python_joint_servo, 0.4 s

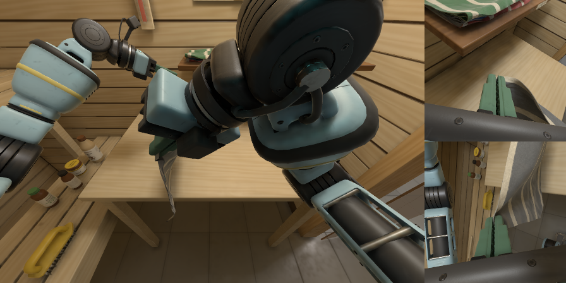R joints 101 -2 -38 121 -112 106 81, 380 86 1099, 19 68 -71, 36 -72 -60, 2. L joints 114 28 -49 64 96 -67 150, 726 134 1107, 44 -75 -50, -86 -51 0, 2. Torso joints 353. Base. Head 0 42. Camera 216 0 1261, 74 0 -67, 0 -100 0
right.servo_j([1.757, -0.035, -0.660, 2.108, -1.946, 1.858, 1.421])
right.gripper.move(0.002)
left.servo_j([1.993, 0.487, -0.856, 1.110, 1.671, -1.178, 2.612])
left.gripper.move(0.002)
torso.move(0.353)
base.move(0.000, 0.000, 0.000)
head.move(-0.002, 0.732)

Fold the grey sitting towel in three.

right.servo_j([1.650, 0.188, -0.701, 2.273, -1.918, 1.672, 1.357])
right.gripper.move(0.000)
left.servo_j([1.918, 0.470, -0.893, 1.200, 1.595, -1.064, 2.688])
left.gripper.move(0.005)
head.move(-0.004, 0.732)
